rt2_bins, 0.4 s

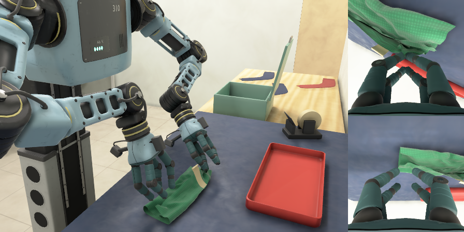R 339 -135 71, 40 0 -92, 0 100 0, 24, tips 19 -20 131, 19 20 131, -19 20 131, -19 -20 131. L 393 64 52, 67 -34 -66, 0 89 -45, 0, tips 19 6 129, 19 -7 131, -19 -5 132, -19 4 132. Base. Camera 623 -688 485, -39 85 -35, 91 42 1

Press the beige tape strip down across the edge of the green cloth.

0 128 128 128 128 129 128 201 128 128 128 128 128 128 128 128 128 128 128 128 128 129 128 128 128 128 255 128 128 128 128 128 128 128 128 128 128 128 128 128 128 128
